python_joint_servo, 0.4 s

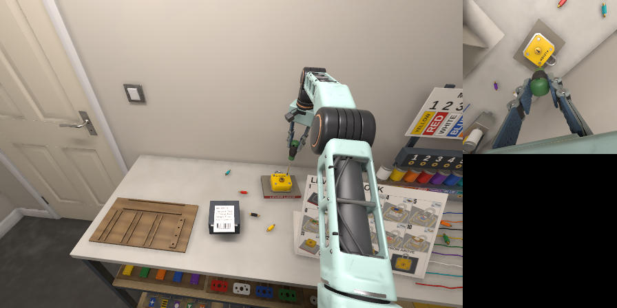R joints 2 60 0 39 0 77 -153, 727 -27 254, 7 0 -100, 49 87 3, 31. Torso joints 446. Base. Camera 5 146 773, 77 10 -63, 13 -99 0
arm.servo_j([0.042, 1.039, 0.008, 0.687, -0.003, 1.349, -2.666])
arm.gripper.move(0.031)
torso.move(0.446)
base.move(0.000, 0.000, 0.000)

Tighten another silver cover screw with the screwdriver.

arm.servo_j([0.020, 1.051, -0.060, 0.688, 0.057, 1.338, -2.209])
arm.gripper.move(0.000)
